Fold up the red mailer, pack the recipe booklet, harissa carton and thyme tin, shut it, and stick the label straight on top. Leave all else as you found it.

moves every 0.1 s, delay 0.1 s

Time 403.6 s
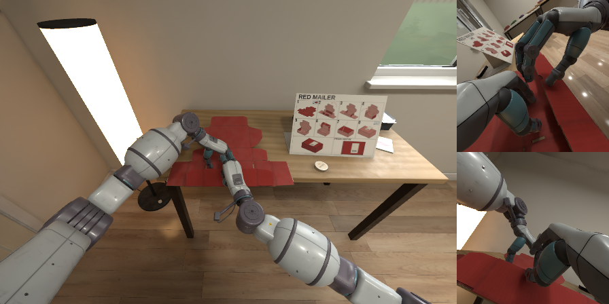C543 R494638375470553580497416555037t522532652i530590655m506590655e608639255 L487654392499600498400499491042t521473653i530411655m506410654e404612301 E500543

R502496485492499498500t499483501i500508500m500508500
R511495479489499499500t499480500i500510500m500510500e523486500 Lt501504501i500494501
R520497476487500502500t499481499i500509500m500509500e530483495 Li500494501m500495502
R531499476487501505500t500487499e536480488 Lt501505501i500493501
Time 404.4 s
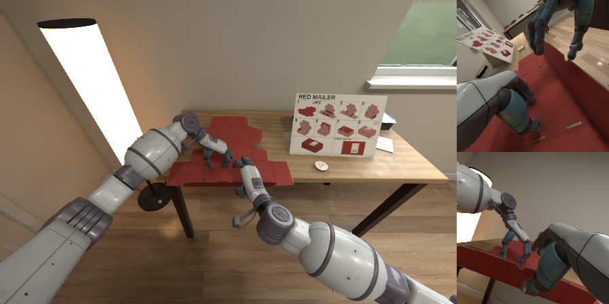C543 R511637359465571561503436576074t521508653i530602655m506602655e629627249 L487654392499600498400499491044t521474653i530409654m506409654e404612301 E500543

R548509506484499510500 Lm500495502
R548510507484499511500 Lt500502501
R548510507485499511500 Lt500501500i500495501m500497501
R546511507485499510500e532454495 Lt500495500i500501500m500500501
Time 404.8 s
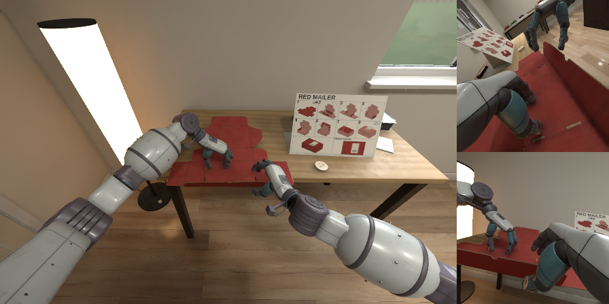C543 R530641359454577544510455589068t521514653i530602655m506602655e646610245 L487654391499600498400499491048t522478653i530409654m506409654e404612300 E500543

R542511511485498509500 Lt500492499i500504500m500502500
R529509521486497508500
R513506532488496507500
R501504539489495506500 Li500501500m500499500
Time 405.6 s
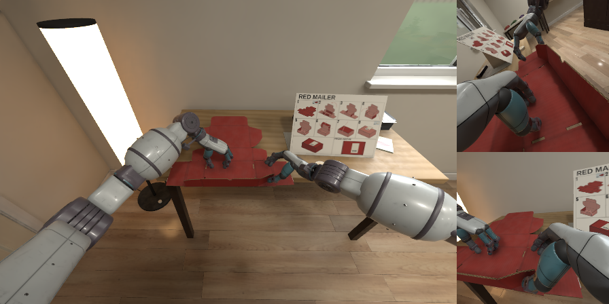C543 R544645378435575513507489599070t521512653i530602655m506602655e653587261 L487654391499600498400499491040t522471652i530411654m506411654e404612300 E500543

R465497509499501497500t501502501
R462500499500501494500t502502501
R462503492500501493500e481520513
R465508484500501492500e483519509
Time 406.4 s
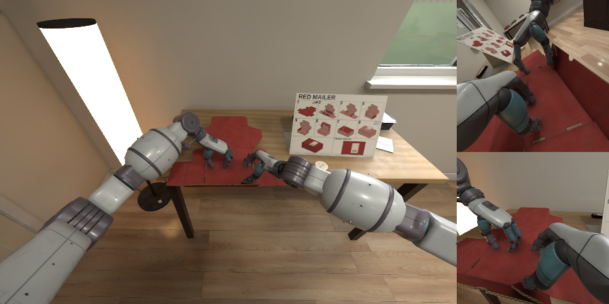C543 R520647375445583511505490599066t522516654i530602655m506602655e639601272 L488654391499600498400499491040t522471652i530411654m506410654e404612301 E500543

R509482523499499506500 L498508500i500498501
R515473525498499508500t500498499 L498497499
R519469521498499508500t499499500 L497486499500498501500
R522467517498500508500t499499500e515473501 L491482499500493501500m500499500
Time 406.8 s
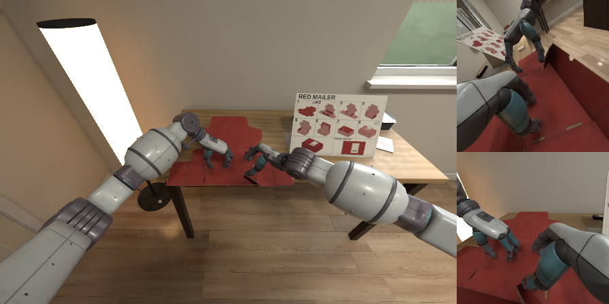C543 R522640382440579510505491599068t522514653i530602655m506602655e641597274 L487653391499600497400498491044t521474653i530409654m506409654e404612300 E500543

R524468517497502508500 L482486498500487501500
R517481529495507507500 L475495497500483500500
R508495544493511507500 L473500498500482500500
R501504552491513507500e475510527 L473502500500481500500
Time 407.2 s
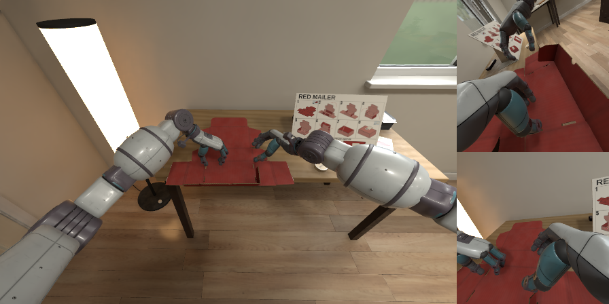C543 R531628391432573509510497599069t521513653i530602655m506602655e644589276 L481648390498600497403497475046t521475653i530409655m506408654e397612297 E500543

R501505554491514507500e472509529 L474502500500481500500
R502504552491514507500e470509529 L474501498501481500500
R502504551492514507500e468509529 L474500497501482500500
R501504551492515506500e466506529 L473501497500482500500e479501481
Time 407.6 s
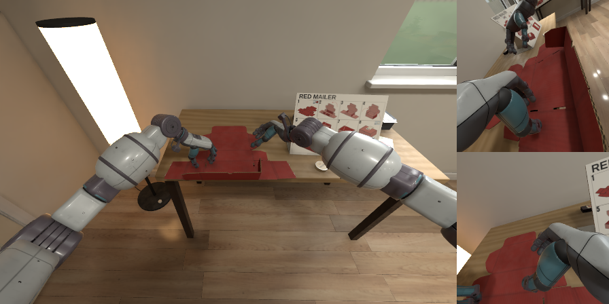C543 R532629412426566513527512595069t521513653i530602655m506602655e633592287 L470648389499600497414498449046t521475653i530409655m506408654e388614287 E500543

R500505552492515506500e464504530 L473502498500481500500
R501505553492515506500e461502531 L473501499501481501500
R501506552492515506500e459500531 L474502498500482501500
R501505551492514506500e456496532 L475500499500482500500
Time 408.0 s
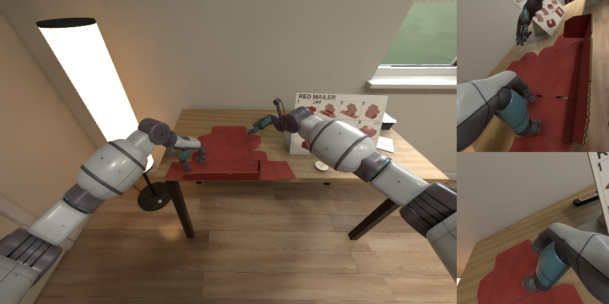C543 R532630434423561520543527586069t521513653i530602655m506602655e619593299 L459648389499600498431498428046t521475653i530409655m506408654e380614280 E500543

R501504548492514506500e457493531 L474501498500481500500
R500504531495509503500 L474502498501481500500
L474503498501482501500
R500500501500502499500 L479505498501485501500
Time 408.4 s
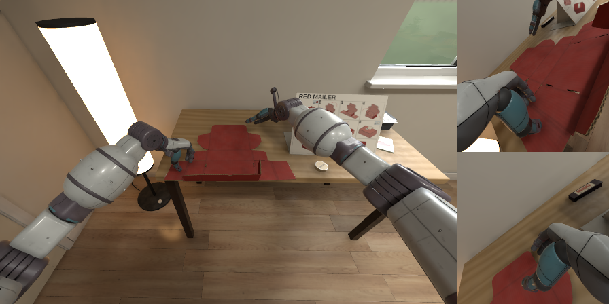C543 R532631453422557526553540575069t521513653i530602655m506602655e603591311 L448649388500600498453498412046t521475653i530409655m506408654e375616273 E500543

L485510498500489501500
L492515499500494500500
L497517501
L500512501
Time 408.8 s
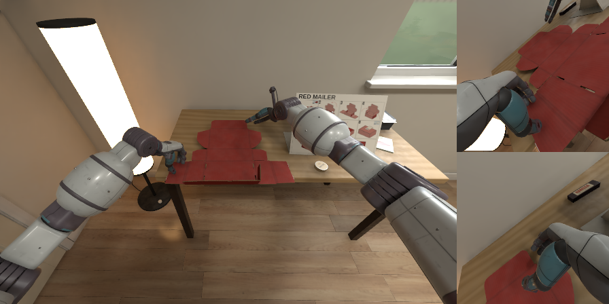C543 R532631453423557527555539574069t521513653i530602655m506602655e602591311 L441652388500600498468498405046t521475653i530409655m506408654e373618269 E500543

L500507499
L500507499499500501500i500498500
R500502501 Lt500501500i500498500
Lt500502501
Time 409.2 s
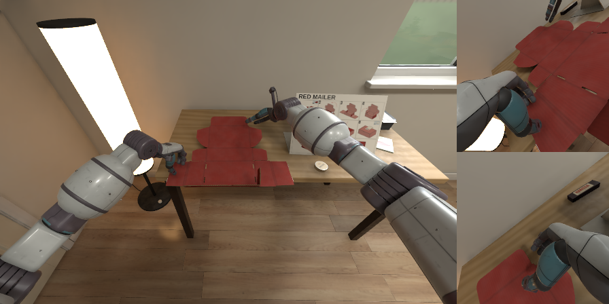C543 R532631453423557527555539574069t521513653i530602655m506602655e602591312 L441654388500600499469499405045t521474653i530410654m506408654e374618268 E500543

Li500498501
Li500497501
R500501502
Lt501503501
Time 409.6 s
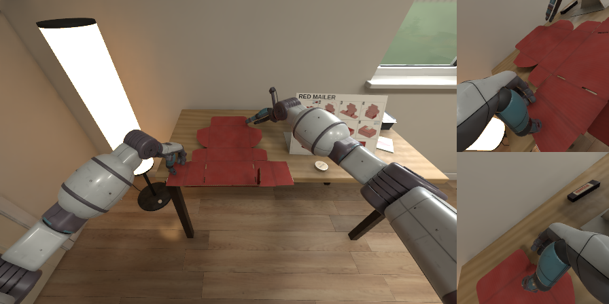C543 R532631453423557527555539574069t521513653i530602655m506602655e602591311 L441653388500600499469499405045t521474653i530410654m506408654e374618268 E500543

hold
Li500496501
Lt500504500
R498509503 L500508499
R494523507 L500510499t500504500
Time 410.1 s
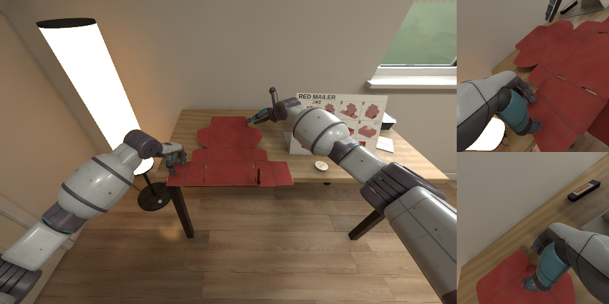C543 R532631454423557527555539574069t521513653i530602655m506602655e602591312 L441653388500600499469499405045t521475654i530410655m506408654e374618269 E500543

R488529509 L500511500t501503500i500495501
R480524508
R476512505501500500500
R474503501502499499500
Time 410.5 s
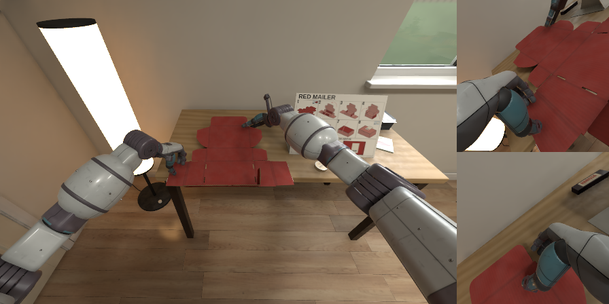C543 R526641457422557527555540574069t521513653i530602655m506602655e595594314 L441653388500600499469499405047t521477653i530410655m506408654e374618268 E500543

R480488495505496498500e503498499 Li501494500
R490472488509491497500e522495493 Li501493500
R500461482512487496500e535494488
R502459477513485496500e537494486 Li500494501
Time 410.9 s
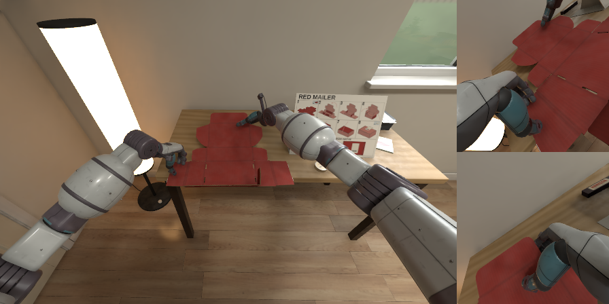C543 R520633453422557526549530582069t521513653i530603655m506602655e596594313 L441654388500600499469499405047t522476653i530409654m506408654e374618268 E500543

R501458473512484497500i500499500e538492484 L501510499499500501500t500501500
R501457469512484497500e538490482
R503460464511485498500e539490480
R504462460509486499500e539489478 Lm500500501
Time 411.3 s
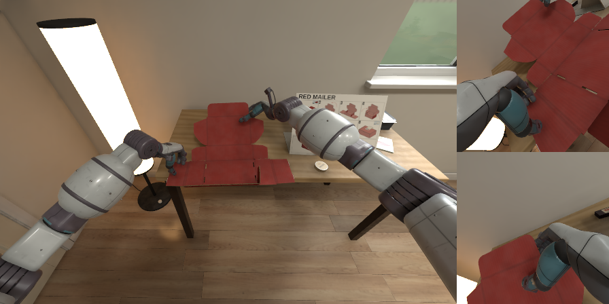C543 R521616441421558520532512594069t521513653i530603655m506602655e611591307 L441654388500600499469499405047t522476653i530409654m506408654e374619268 E500543

R505468456507487499500e538490477 Lt500501501
R504470454506488499500e536490475 Li499495502
R504474452504490500500e535490474
R504477450502491501500i500498500 Lt500501500i499495501
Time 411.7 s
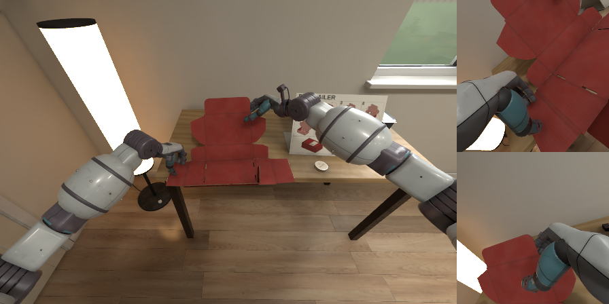C543 R522602421419558513516501599069t521513653i530603655m506602655e627587297 L441654388500600499469499405047t521476654i530409655m506408655e374619268 E500543

R504484447500492501500
R503487446499492500500 Lm500501500
R503493446499492500500e529489470
R502498445499493500500e528489468
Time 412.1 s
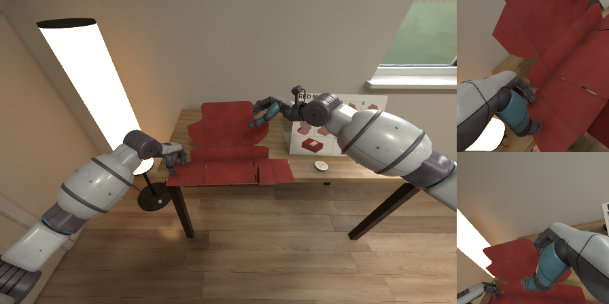C543 R524594399419558505506499600069t521513653i530602655m506603655e640583285 L441653388500600500469500405047t521476653i529409655m506408655e374619268 E500543

R502505445499495501500e527492466 Li500494500
R501509445499496501500i500501500e524494465 Lt500499500
R501515446i500501500m500498499e523495464
R500518448 Lm500501500
